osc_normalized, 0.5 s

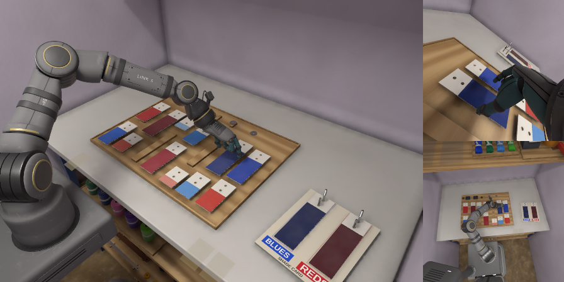R 541 -168 53, 23 -1 -97, -1 -100 1, 43, tips 13 1 105, 12 78 105, 5 37 62. Base. Camera -22 -612 651, 58 53 -62, 65 -76 -4

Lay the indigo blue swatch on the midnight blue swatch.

[0.000, -0.004, -0.018, 0.000, 0.000, 0.000, -0.08, 0.000, 0.000, 0.000, 0.000, 0.000, 0.000, 0.000, 0.000, 0.000, 0.000, 0.000, 0.000]
